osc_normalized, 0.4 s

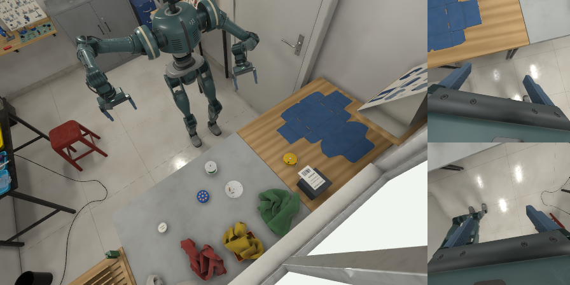R 423 -506 402, 0 0 -100, 0 -100 0, 110. L 482 188 217, 49 -6 -87, -36 -92 -14, 110. Base. Camera 1225 -385 1116, -48 18 -86, 52 85 -11

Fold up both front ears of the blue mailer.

[0.000, 0.000, 0.000, 0.000, 0.000, 0.000, -1.00, -0.028, 0.183, -0.106, 0.048, -0.086, 0.121, -1.00, 0.000, 0.000, 0.000]
